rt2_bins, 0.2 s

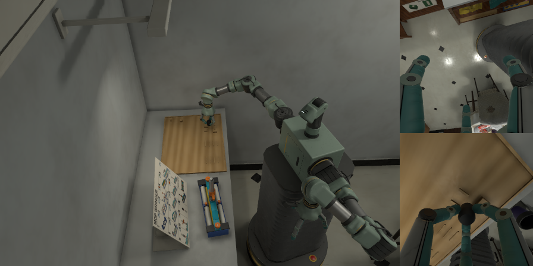R 324 -685 74, 1 0 -100, -99 16 -1, 27, tips 0 -20 145, 19 11 145, -19 10 145. L 253 358 404, 0 0 -100, 0 -100 0, 142, tips 0 82 147, 71 -41 147, -71 -41 147. Base. Camera 795 893 1624, -17 -68 -71, -95 30 -6

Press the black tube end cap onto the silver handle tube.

0 128 127 130 128 128 128 235 128 128 128 128 128 128 128 128 128 128 128 128 128 128 128 0 128 128 128 128 128 128 128 128 128 128 128 128
